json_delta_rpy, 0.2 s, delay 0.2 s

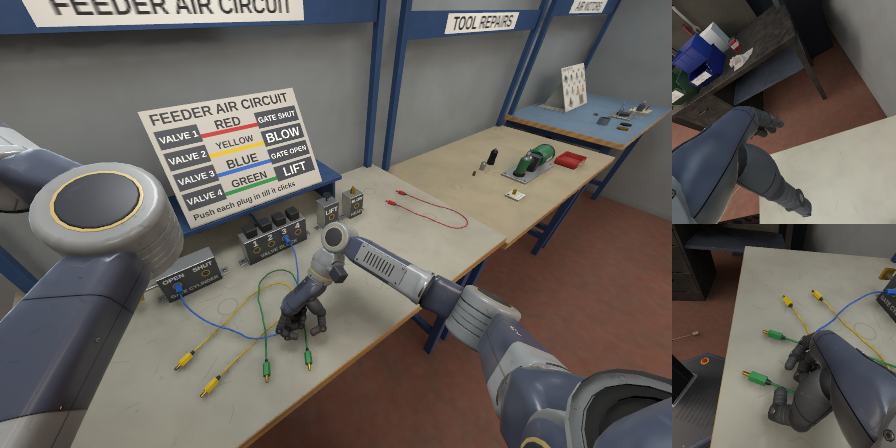R 430 -32 27, -47 -3 -88, 4 100 -5, 14, tips 17 26 107, 17 68 108, 6 44 75, -10 40 66, -21 39 59. L 488 449 333, 6 -1 -100, 58 -81 5, 96, tips 15 12 123, 21 -106 124, 4 -106 125, -13 -107 122, -28 -104 102. Base. Camera 118 -22 601, 75 -20 -63, -25 -97 0

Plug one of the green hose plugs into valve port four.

{"right": {"position": {"x": -3.0, "y": 0.5, "z": -2.7}}}
